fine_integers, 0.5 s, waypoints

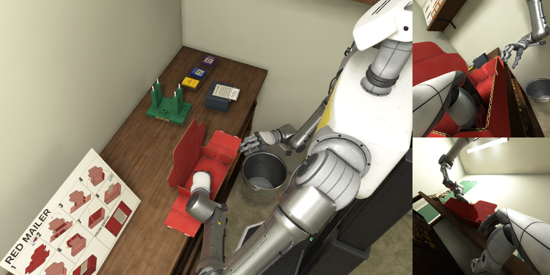R 370 -189 785, 64 59 -49, 25 44 86, 65, tips 12 10 134, 26 91 136, 7 90 135, -11 43 71. L 438 75 834, 15 -31 -94, -40 85 -34, 0, tips 22 -48 87, 18 -53 135, 6 -47 80, -11 -43 71. Base. Camera 155 700 2014, 26 -56 -79, -90 -44 2
36973,-18854,78536,7795,22303,12263,6454,1197,1022,13396,2567,9144,13565,701,9047,13525,-1089,4305,7137,43804,7469,83428,-6575,29489,-5218,0,2250,-4763,8660,1838,-5274,13474,632,-4719,7998,-1064,-4309,7098,0,0,0

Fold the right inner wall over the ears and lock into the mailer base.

39163,-18895,85560,4616,25374,9971,6607,1224,992,13398,2519,9110,13564,669,9298,13522,-1090,4297,7137,43883,7292,82088,-6648,29527,-4986,0,2250,-4776,8660,1544,-6757,13770,631,-4719,7993,-1062,-4309,7092,1,5,-2
